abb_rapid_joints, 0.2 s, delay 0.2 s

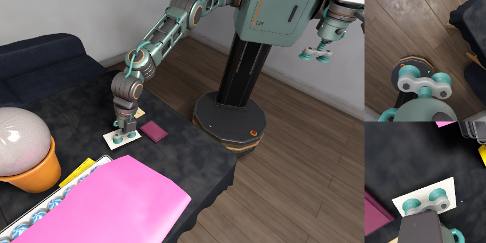R joints 95 22 -5 32 -4 -48 -61, 735 -518 7, 24 -10 -97, 65 -72 23, 0. L joints 142 -14 30 69 26 -69 8, 585 -4 303, 0 0 -100, 0 -100 0, 40. Torso joints 539. Camera 1123 -316 544, -69 -3 -73, -13 99 9
T_ROB_R: MoveAbsJ [94.9,21.8,-4.7,31.7,-4.1,-47.8,-61.1], vmax, fine, tool0;
T_ROB_R: g_MoveTo 0.0;
T_ROB_L: MoveAbsJ [141.9,-13.7,30.5,69.3,25.8,-69.5,7.8], vmax, fine, tool0;
T_ROB_L: g_MoveTo 40.0;
Set_torso [539.1];

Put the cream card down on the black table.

T_ROB_R: MoveAbsJ [89.5,20.4,-5.8,22.0,-3.3,-55.2,-62.0], vmax, fine, tool0;
